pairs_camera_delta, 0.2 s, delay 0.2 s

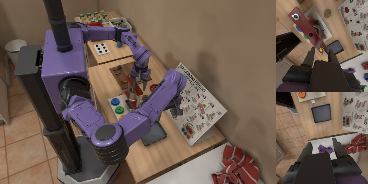R 123 101 887, -5 67 74, 90 -29 33, 70. L 9 -33 1089, -5 68 73, 94 28 -20, 46. Base. Camera 1825, 5 -67 -74

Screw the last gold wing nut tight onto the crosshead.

R: position x=+0 y=+0 z=+0 | L: position x=-1 y=-42 z=+31 rotation rx=+2.1 ry=-32.5 rz=-35.3 | base forward=+0 left=+0 turn_left=+0.0
